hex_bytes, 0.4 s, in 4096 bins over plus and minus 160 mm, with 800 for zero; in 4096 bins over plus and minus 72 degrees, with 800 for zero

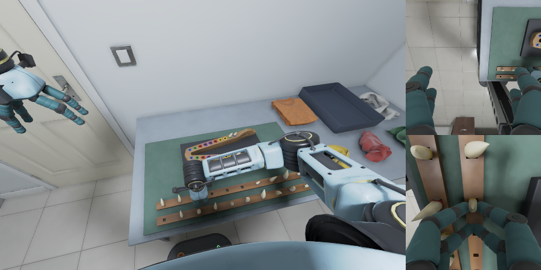R -11 661 194, 7 100 1, -18 1 98, 6, tips 18 -12 130, 19 11 131, -19 5 130, -19 -6 130. L -380 281 268, 0 100 0, 98 0 21, 112, tips 19 66 131, 19 -66 131, -19 -66 131, -19 66 131. Base. Head -12 52. Camera 710, 0 79 61, 100 0 0

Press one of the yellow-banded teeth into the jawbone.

75E8754F480B8008F4FFF800800800800800800800800800800800800800800800800800800000800800800800800800800800800800800800800800800800800
